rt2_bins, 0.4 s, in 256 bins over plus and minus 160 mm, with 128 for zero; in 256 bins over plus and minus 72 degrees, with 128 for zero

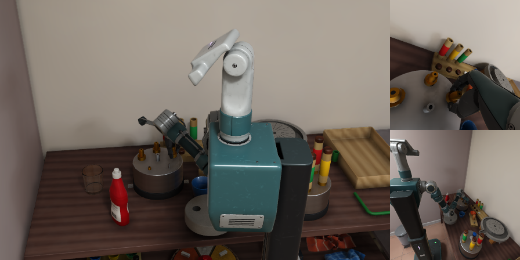R 239 -610 952, 1 0 -100, -32 -95 0, 23, tips 13 27 124, 23 65 125, 6 64 125, -10 43 56, -22 42 51. Base. Camera 128 1001 2010, 1 -86 -51, -100 -2 1

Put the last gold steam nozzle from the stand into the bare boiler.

0 129 128 128 128 128 103 192 126 112 132 129 137 130 128 135 130 128 128 128 128 128 128 128 128 128
